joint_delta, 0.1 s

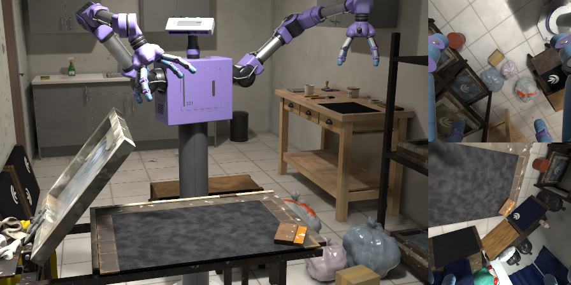R joints 4 142 105 -33 76 120, 512 -323 526, 24 45 -86, 70 53 47, 195, tips 0 -133 162, 133 0 164, 0 133 164, -133 0 164. L joints 1 131 71 -98 130 -151, 433 662 578, 0 0 -100, 0 -100 0, 195, tips 0 110 179, 110 0 179, 0 -110 179, -110 0 179. Camera 2273 -980 795, -87 42 -25, 44 90 -1

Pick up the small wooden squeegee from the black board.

R489488532606377557500t500500500i500500500m500500500r500500500 L500499500500500500500
